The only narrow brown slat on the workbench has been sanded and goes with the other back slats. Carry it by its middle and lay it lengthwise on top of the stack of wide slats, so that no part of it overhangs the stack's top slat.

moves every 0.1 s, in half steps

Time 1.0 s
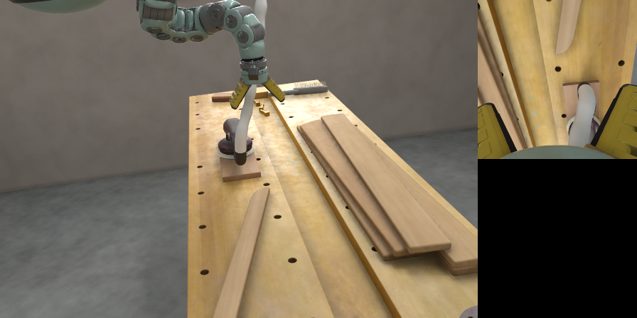C523 R503590554500600499401500487087e468536576

R500500500500500500481
R501500493
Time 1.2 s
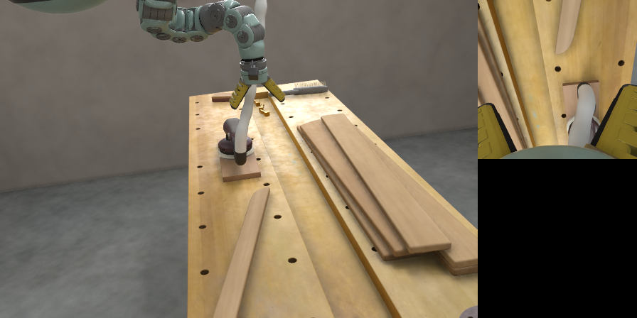C523 R503590554500600499401500487087e468536576

R501500482496502500500
R499502463491506500500e509500496
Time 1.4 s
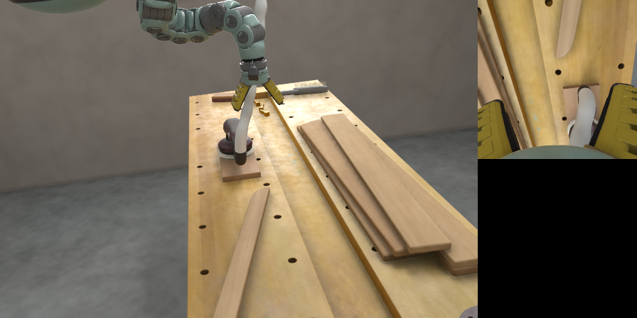C523 R503590551501600497401500488077e468536575

R498502442488508499500e516498493
R496502421484510498500e516508482
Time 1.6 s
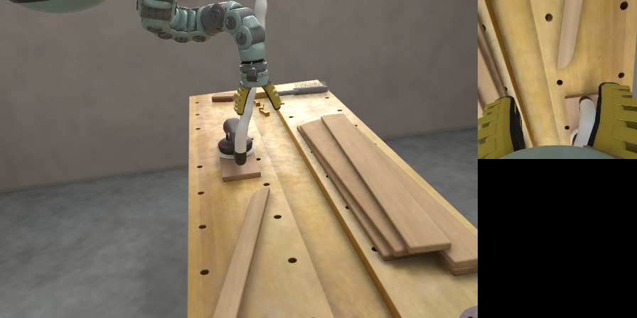C523 R503590544501600492400500491069e470536574

R489500406482510499500e511524465
R485500402480510500500e509528461
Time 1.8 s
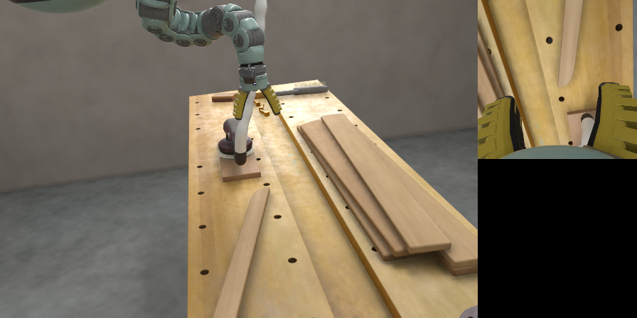C523 R501590534501599486400500495069e472539571

R483500401480510500500e512522462
R481498401480510500500e514520461
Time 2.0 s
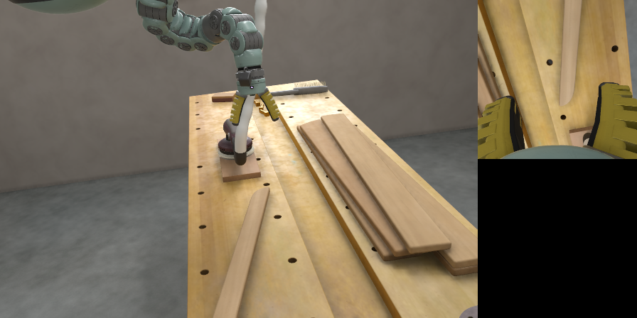C523 R500590523500598478400500499069e473541566

R476498401480510500500e513518459
R474496402481510502500e514518457
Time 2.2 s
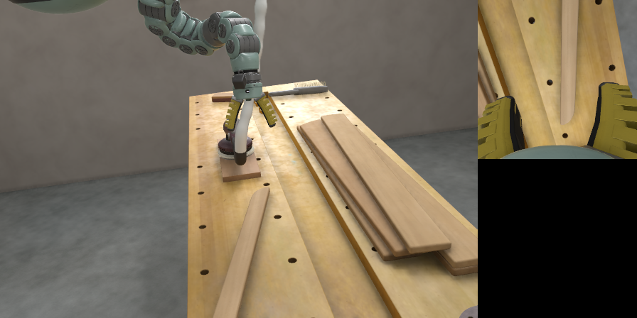C523 R497590512499596472400500503069e475543562

R473494403481510502500e513516455
R473494403480510500500e512514453
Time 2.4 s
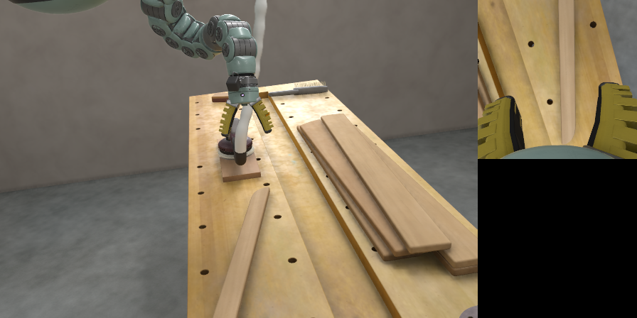C523 R494590501498594465400500507069e477545557

R469494404481510502500e510514452
R468492407479510503500e507514451
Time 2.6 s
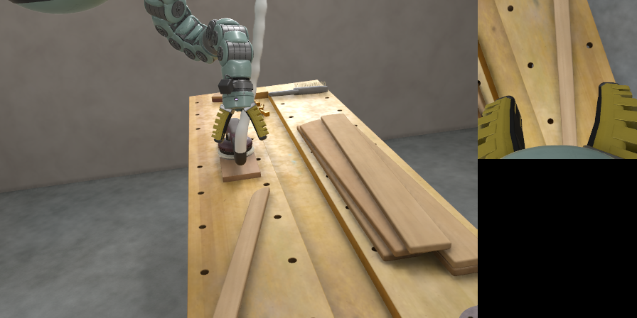C523 R491589491495591459401500511069e478547551

R469492409479510503500e502512451
R474492420481508502500e502508455
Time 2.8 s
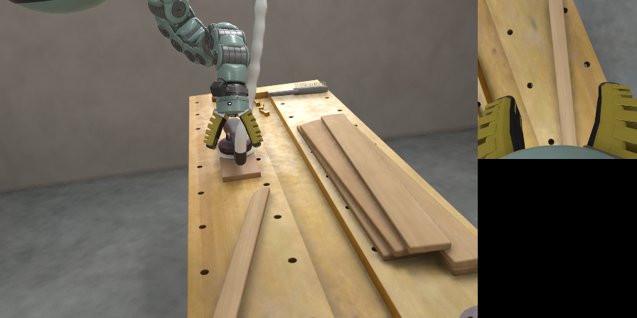C523 R487588481493588453401500514069e478548545

R477490433483506501500
R484494454487504501500
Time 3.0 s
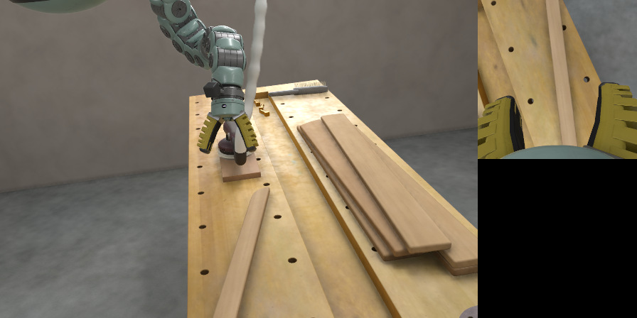C523 R485588475491585448401500516069e478549541

R492496471490504502500
R497496484
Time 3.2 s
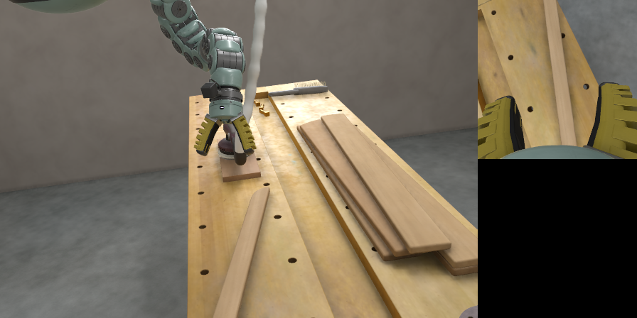C523 R484587472490584446402499518069e478549539

hold
hold
hold
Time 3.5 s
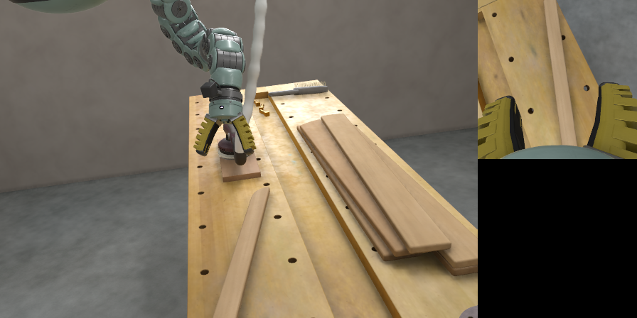C523 R484587472490583446402500518069e478549539

hold
R500502500
R500506500e502506504
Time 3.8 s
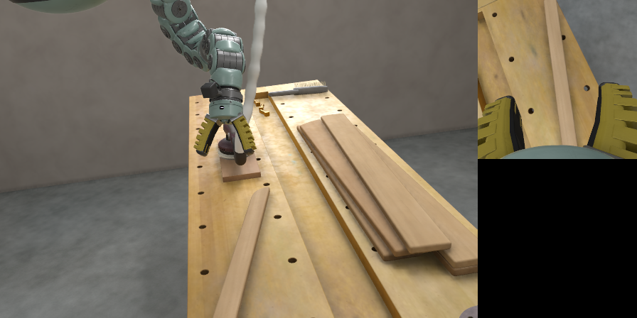C523 R484587472490583446402500518069e478549539

R500516500e501516502
R500526500e501526502
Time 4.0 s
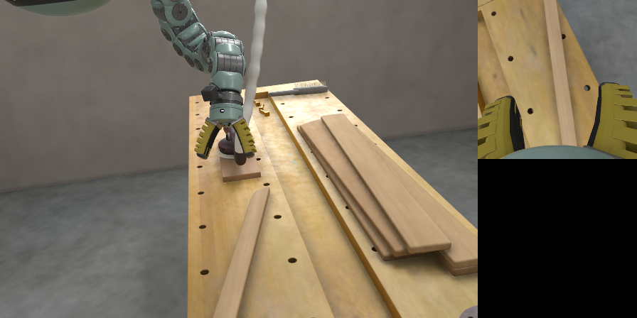C523 R484590472490583446402500518069e478551539

R500536500e501536502
R500544500e499542503
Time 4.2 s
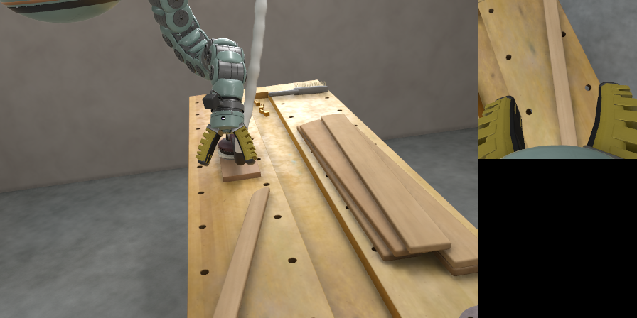C523 R484594472490583446402500518069e478555539

R498552501e498546501
R500552500e498546501
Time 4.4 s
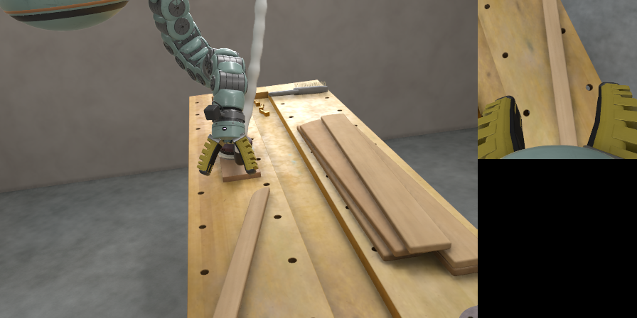C523 R484600472490583446402500518069e478560539

R500546500e499544503
R500540500e501542502
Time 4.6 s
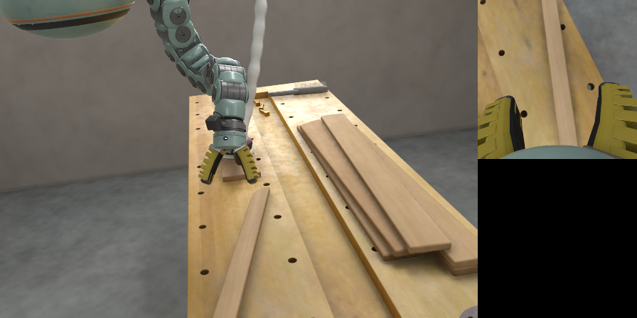C523 R484605472490583446402500518069e478565539

R500542500e499542503
R500544500e498542501
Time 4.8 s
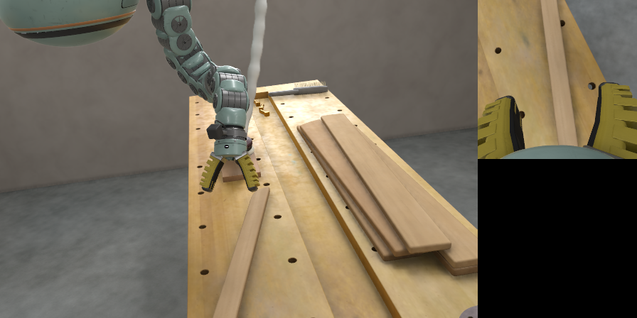C523 R484610472490583446402500518069e478569539

R500542500e499542503
R501542502e501542502
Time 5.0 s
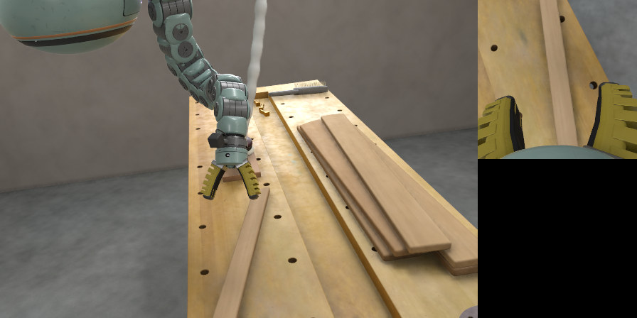C523 R484614472490583446402500518069e478574539

R501540502e501542502
R500540500e500542500
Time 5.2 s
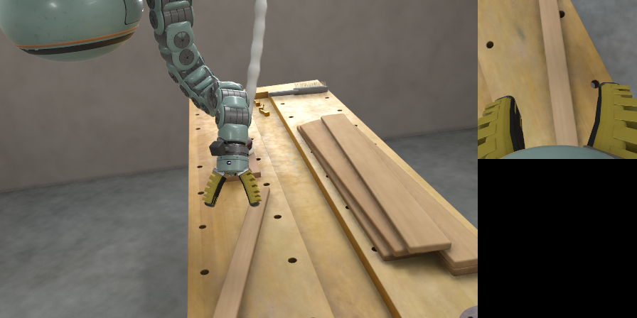C523 R484619472490583446402500518069e478579539

R499542498e500542500
R500542500e500542500
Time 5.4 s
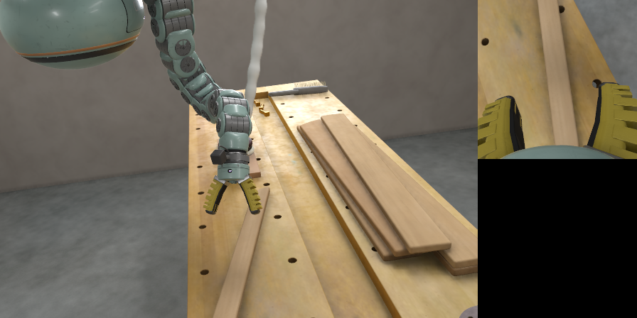C523 R484623472490583446402500518069e478583539

R500544500e498542501
R500542500e498540501
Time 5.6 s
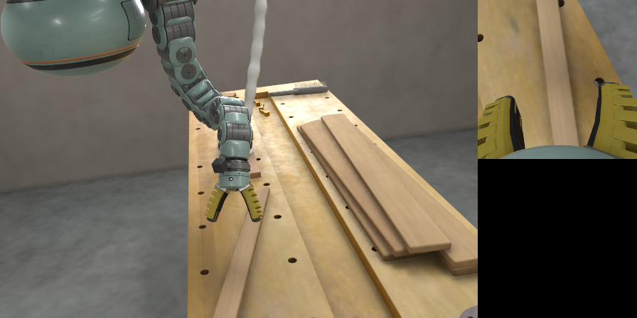C523 R484628472490583446402500518069e478588539

R500536500e501538502
R500538500e501540502
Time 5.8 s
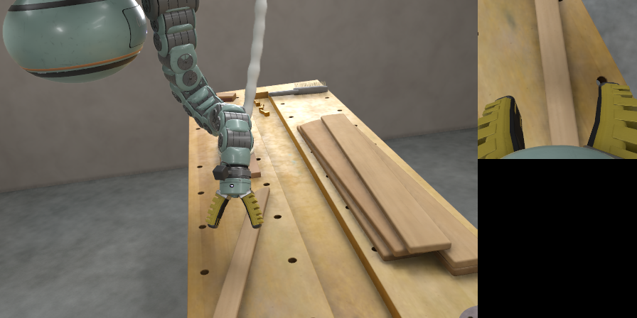C523 R484632472490583446402500518069e478592539

R500542500e500542500
R500540500e498542501
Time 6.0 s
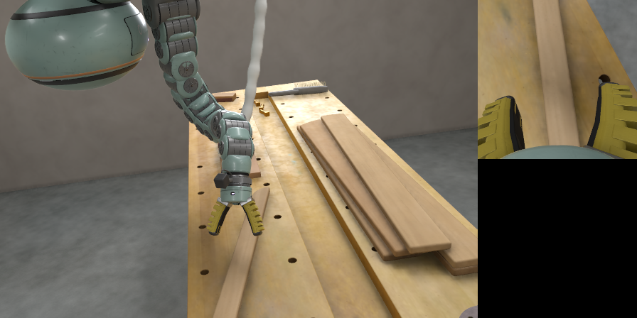C523 R484637472490583446402500518069e478597539

R500534500e500540500
R500526500e503532501
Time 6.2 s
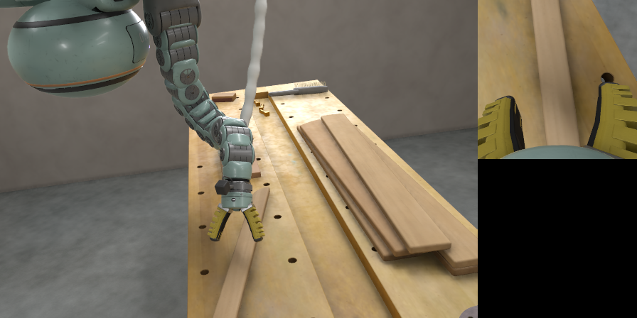C523 R484641472490583446402500518069e478601539

R500514500e501518502
hold
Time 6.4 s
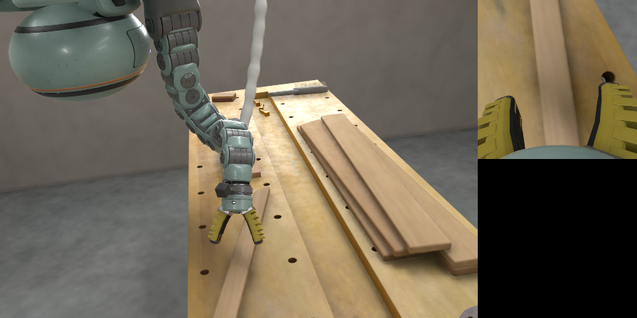C523 R484641472490583446402500518069e478603539

hold
hold
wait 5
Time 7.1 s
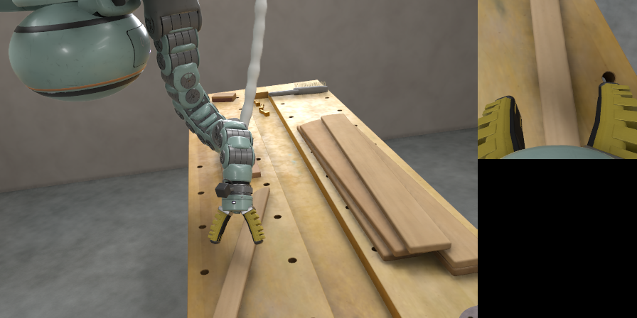C523 R484641472490583446402500518069e478603539

R499508494
R501518487
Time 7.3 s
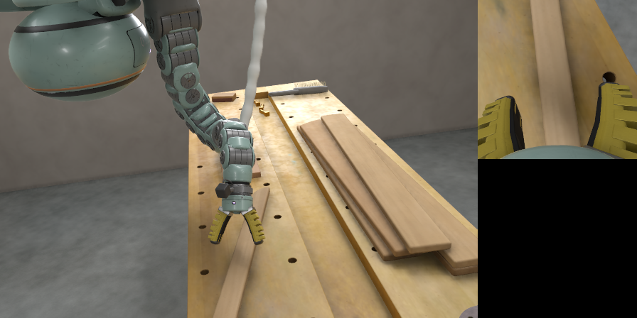C523 R484642472490583446402500518069e478604539

R500532480
R499542478
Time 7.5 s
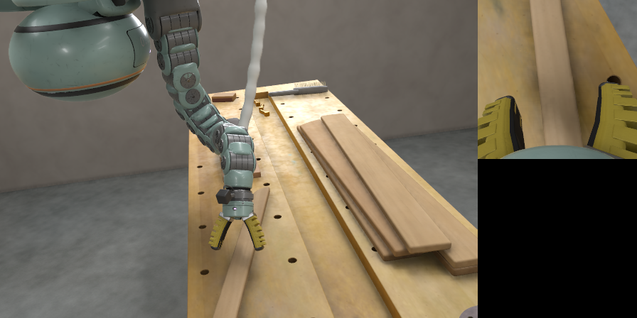C523 R484645470490583446402500518069e478605537

R498540481
R498534490
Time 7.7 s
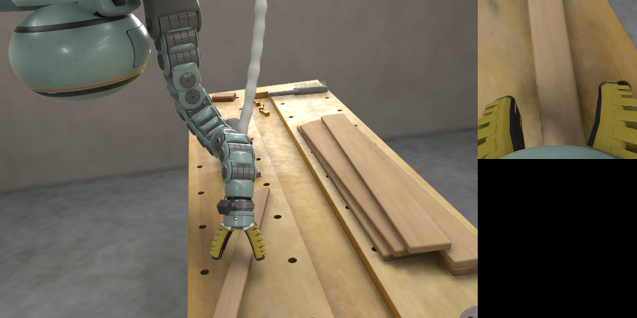C523 R484650467490583446402500518069e478606534

R499524494
R499514498
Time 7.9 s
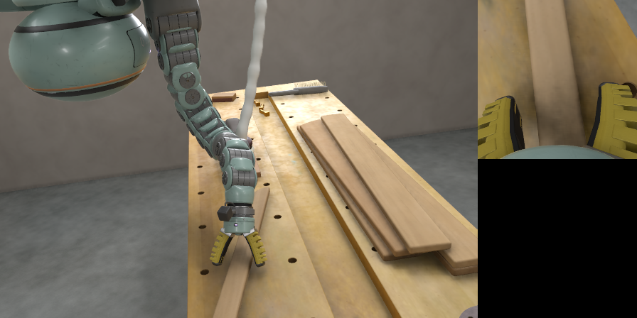C523 R484653467490583446402500518069e477607534

R499506498
R500502500
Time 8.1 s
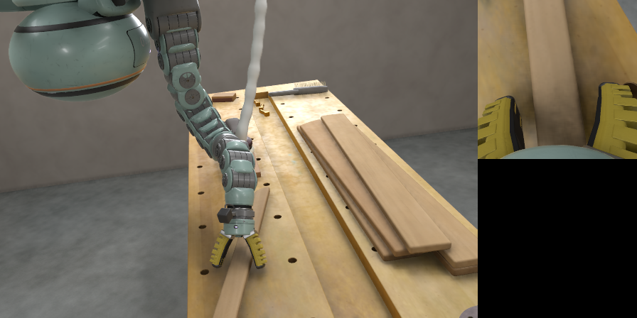C523 R484653466490583446402500518069e477607533

hold
hold
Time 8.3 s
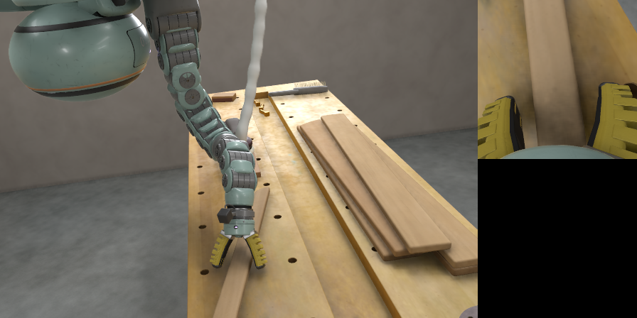C523 R484653466490583446402500518069e477607534

R500500500498500501460
R500500500498500501460
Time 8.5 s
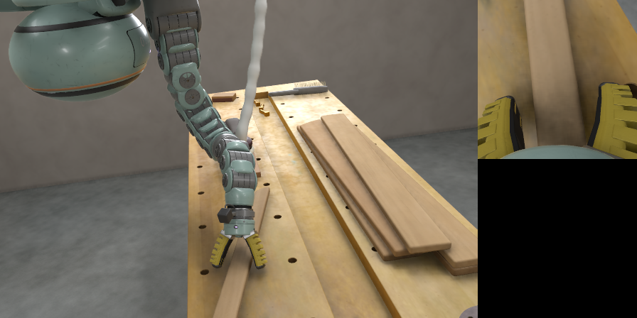C523 R484653466490583445402500518069e477607534

R500500500500500500460
hold
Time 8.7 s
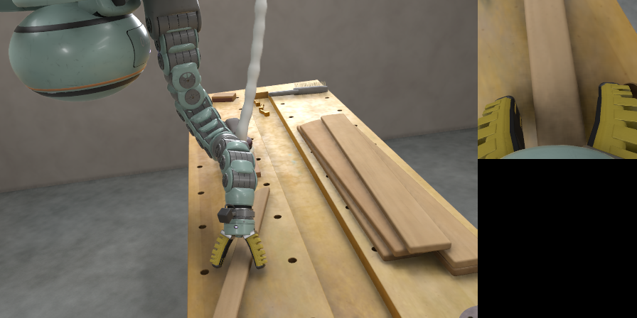C523 R484653466490583445402500518068e477607534

hold
R500500500500500500460
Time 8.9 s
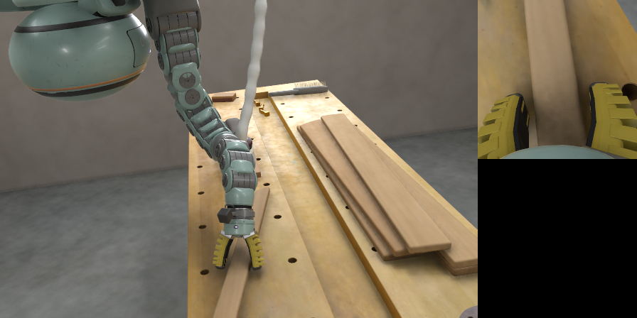C523 R484653466490583445402500518054e477607534

R500500500500500500460
R500500500500500500460
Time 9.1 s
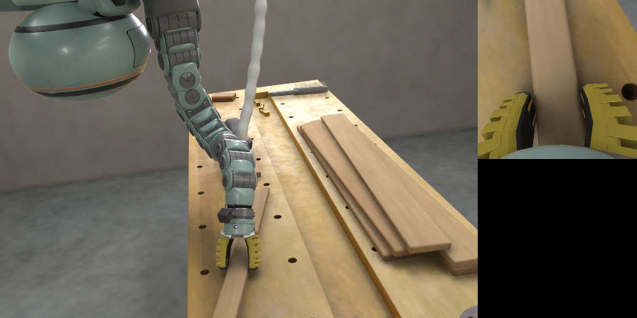C523 R484653466490583445402500518045e477607534

R500502500500500500490
R500502500500500500490
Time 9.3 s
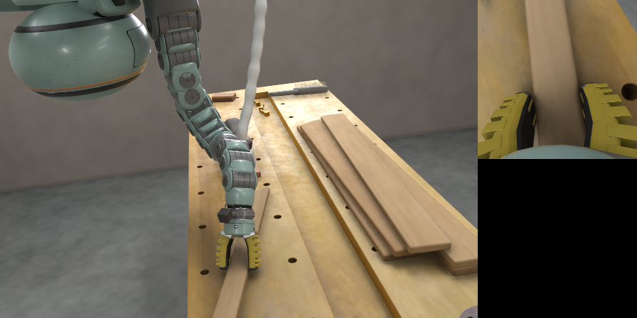C523 R484653466490583445402500518045e477607534

R500502500500500500490
hold
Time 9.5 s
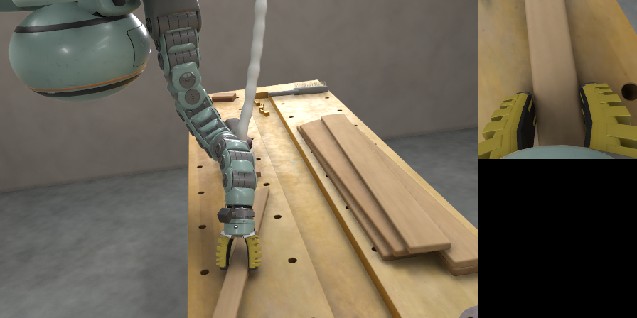C523 R484653466490583445402500518045e477607534

hold
hold
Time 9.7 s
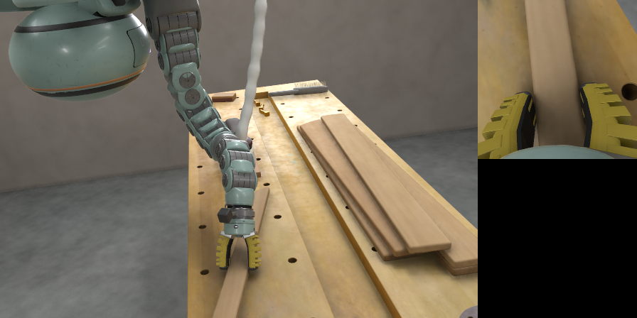C523 R484653466490583445402500518045e477607534

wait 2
R500496500
R501486502
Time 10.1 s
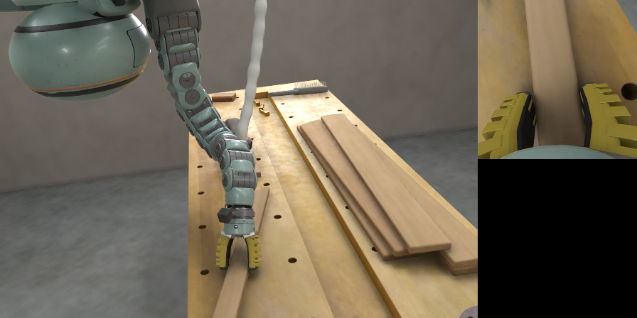C523 R484653467490583445402500518045e477607534

R503470501e511488504
R507456501
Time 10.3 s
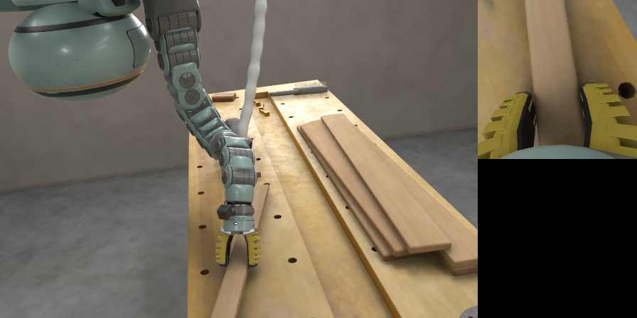C523 R484650467490583446402500518045e478606534

R517446508
R523440512
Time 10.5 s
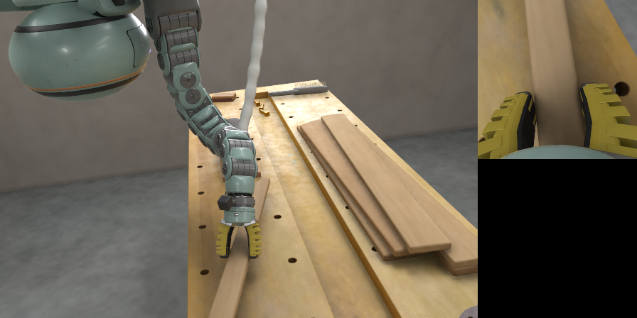C523 R486645468490583446402500518045e479604535

R531444517499500498500
R534450518
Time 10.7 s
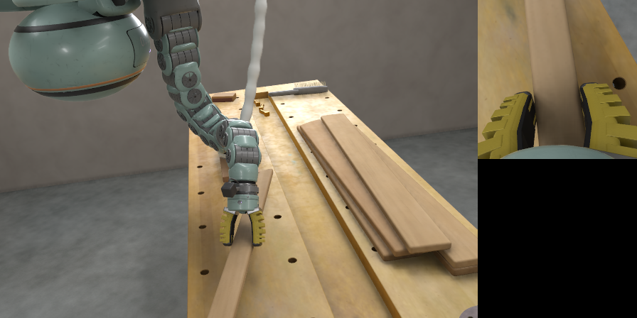C523 R489638469490583446402500518045e481602536

R529466516
R522480510
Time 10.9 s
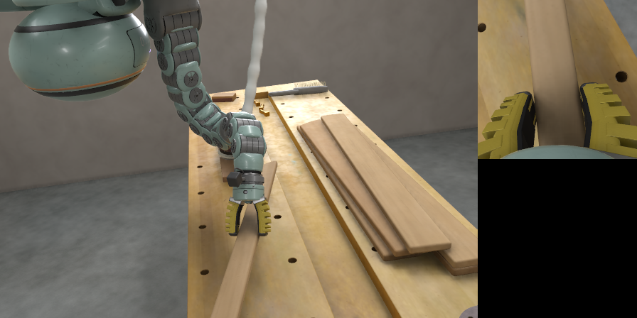C523 R492635471490583446402500518045e483601536

R511490504
hold
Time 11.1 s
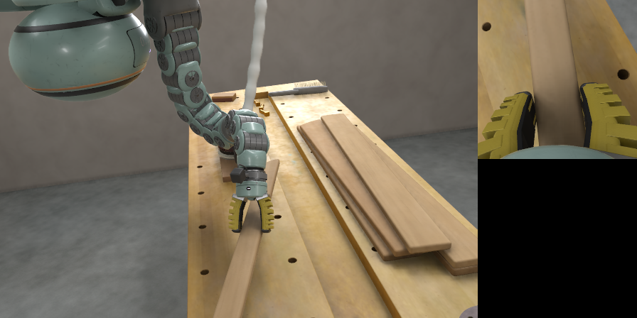C523 R493634472490583445402500518045e484600537

hold
hold
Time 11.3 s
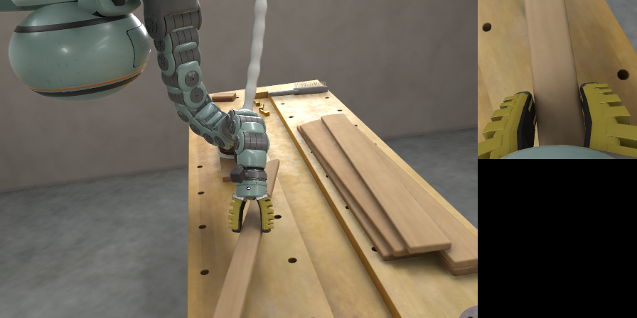C523 R493634472490583445402500518045e484600537

R511494506e511496506
R523488514500498500500e518492512
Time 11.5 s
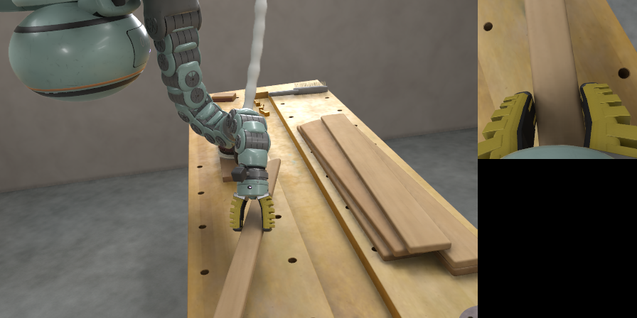C523 R495633473490583445402500518045e485600537

R544482525500496500500
R561476534500496500500
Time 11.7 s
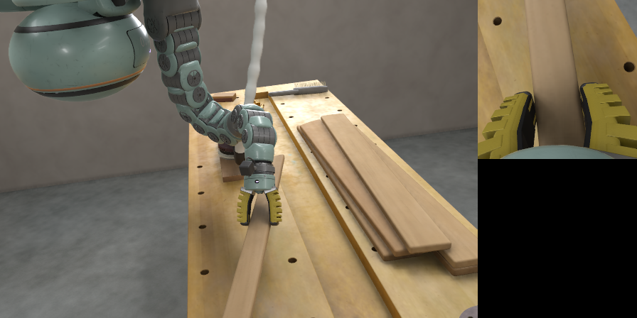C523 R500631476491583445401500516045e487599539

R580470543502494499500
R589468548502494499500
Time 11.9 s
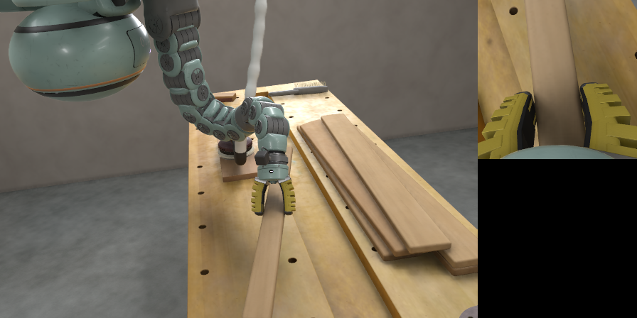C523 R509628481492583445401500514045e491597541

R591468552500494500500e552474529
R589468555500494500500e555470535
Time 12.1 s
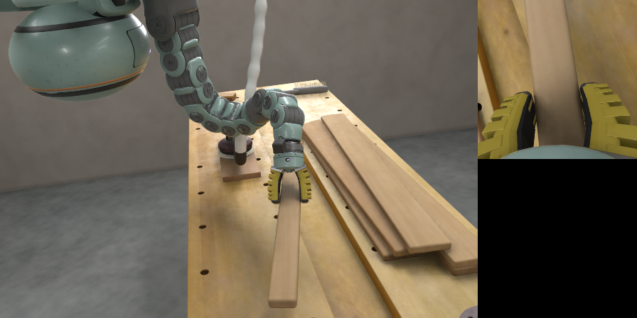C523 R518624487493583444401500512045e497595544

R590470556502492499500e558462538
R589468555502492499500e555462535
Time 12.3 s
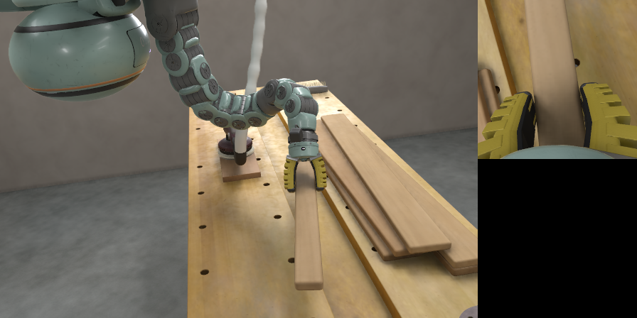C523 R528621493494583444400500510045e503591548

R588468557502494499500e553458531
R586468556502494499500e550452530
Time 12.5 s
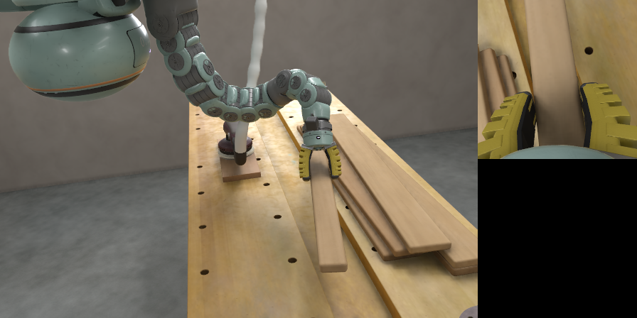C523 R538618499495583444400499508045e509587552

R587466558502492499500
R584464562501494497500
